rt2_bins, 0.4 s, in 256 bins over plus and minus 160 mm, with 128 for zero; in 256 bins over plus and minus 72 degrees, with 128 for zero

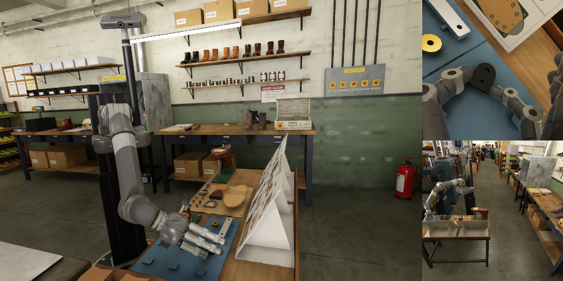R 816 164 844, 31 74 -60, 92 -8 38, 116, tips 0 -43 175, 30 97 175, 0 97 175, -30 6 173. Base. Camera 1471 -145 1367, -86 46 -21, 49 87 -7

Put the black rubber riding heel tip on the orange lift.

0 125 128 141 128 128 128 59 128 129 129 128 128 128 128 128 128 128 128 128 128 128 128
